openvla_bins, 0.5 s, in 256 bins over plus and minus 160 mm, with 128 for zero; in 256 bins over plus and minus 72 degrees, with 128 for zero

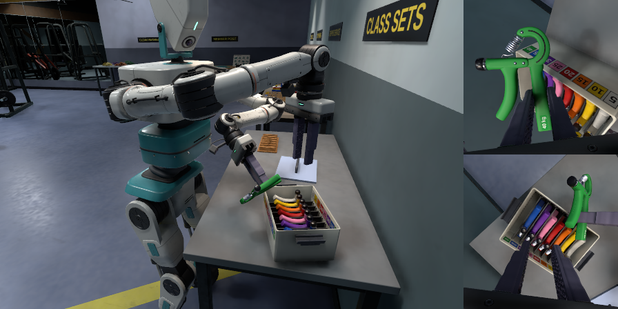R 198 7 719, 1 91 40, -48 -35 80, 34. L 109 101 830, 51 80 -30, -18 44 88, 21. Base. Camera 606, -1 -92 -40

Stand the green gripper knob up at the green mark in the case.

100 93 135 129 209 164 68 173 115 133 66 123 111 0 128 128 128
